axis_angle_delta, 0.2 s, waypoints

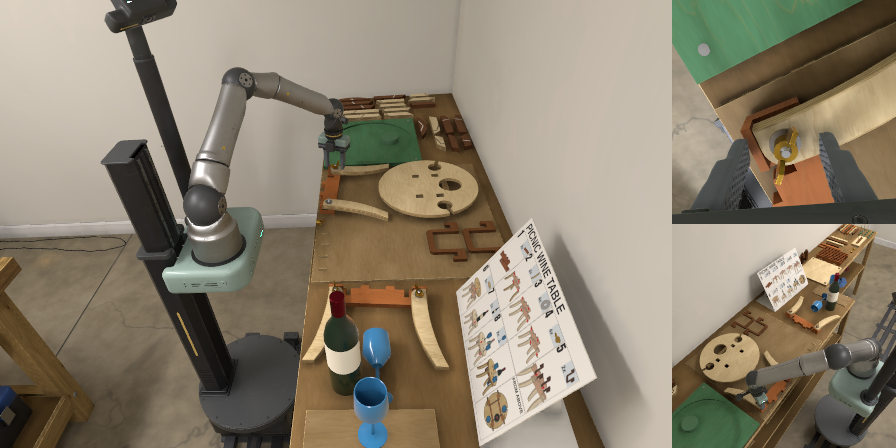R 369 483 64, -4 1 -100, 94 -35 -4, 53. Base. Camera 501 -976 929, -8 78 -62, 100 4 -8

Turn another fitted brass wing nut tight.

position: 0.0 0.0 0.0; rotation: 0.03 0.00 1.00 12.3
base: 0.0 0.0 0.0
